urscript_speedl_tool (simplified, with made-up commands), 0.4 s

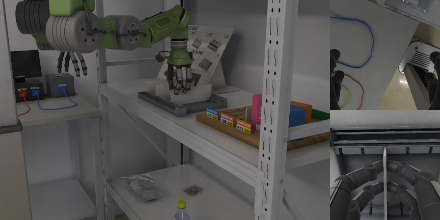R 50 297 1335, 2 100 -1, -47 2 88, 0, tips 18 -6 146, 18 7 146, -18 7 146, -18 -6 145. L -414 278 1660, 0 100 0, 72 0 -69, 126, tips 18 74 147, 18 -74 147, -18 -74 147, -18 74 147. Base. Camera 359, 0 27 96, 100 1 0

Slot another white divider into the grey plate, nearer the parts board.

right: speedl(in_tool([0.002, 0.000, 0.017, 0.00, 0.00, 0.00]), a=5)
right: rq_move(255)
right: set_thumb([0.000, 0.000, 0.000])
right: set_index([0.000, 0.000, 0.000])
right: set_middle([0.000, 0.000, 0.000])
right: set_ring([0.000, 0.000, 0.000])
left: speedl(in_tool([0.000, 0.000, 0.000, 0.00, 0.00, 0.00]), a=5)
left: rq_move(0)
left: set_thumb([0.000, 0.000, 0.000])
left: set_index([0.000, 0.000, 0.000])
left: set_middle([0.000, 0.000, 0.000])
left: set_ring([0.000, 0.000, 0.000])
set_base([0.000, 0.000, 0.000])
